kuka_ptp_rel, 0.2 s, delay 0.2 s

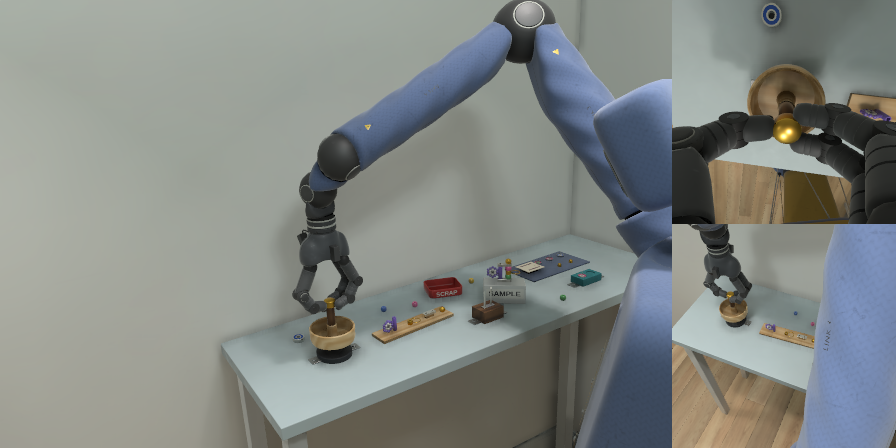R joints 144 8 -134 106 -43 43 -73, 707 21 965, 0 0 -100, -22 -98 0, 13, tips 0 -19 158, 15 17 159, -15 16 159. Torso joints 458. Camera -81 794 1505, 66 -68 -30, -73 -67 -8

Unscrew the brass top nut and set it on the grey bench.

PTP_REL {A1 1.74, A2 -1.64, A3 -2.94, A4 0.39, A5 4.64, A6 0.85, A7 -20.09}
GRIP(0.1)
